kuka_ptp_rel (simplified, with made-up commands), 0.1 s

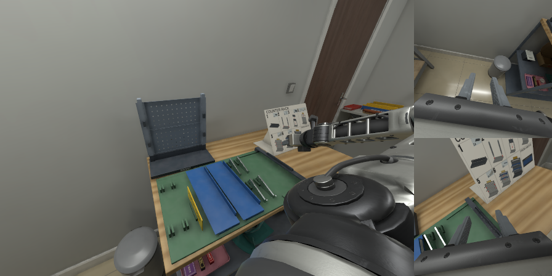R joints 54 130 -95 99 37 -12 -98, 184 -760 188, 48 -63 -61, -80 -60 0, 55. L joints -24 43 35 119 -105 67 -28, 392 393 124, 67 -32 -67, -43 -90 0, 35. Torso joints 469. Base. Head -48 28. Camera 101 -68 520, 59 -66 -47, -74 -67 0

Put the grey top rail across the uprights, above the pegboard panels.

R: PTP_REL {A1 -0.16, A2 -3.50, A3 -3.56, A4 -6.61, A5 -2.06, A6 9.30, A7 -1.31}
